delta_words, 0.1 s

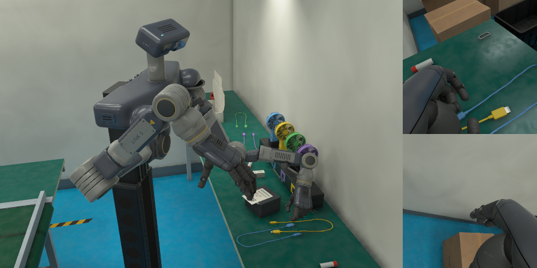R 40 491 745, 0 100 0, 96 0 -27, 96, tips 15 -12 123, 21 106 124, 4 106 125, -13 107 122, -28 104 102. L 318 972 1244, -40 92 4, -4 -6 100, 15, tips 17 -25 106, 17 -68 108, 6 -43 74, -10 -40 66, -21 -39 60. Base. Camera 1051, -2 43 90, 100 4 0

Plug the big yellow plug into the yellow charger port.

R right 0 tipaway 0 L left 9 down 18 away 8 tipnear 3 open 1t500500500i500500500m500500500r500500500l500501500 B500500500
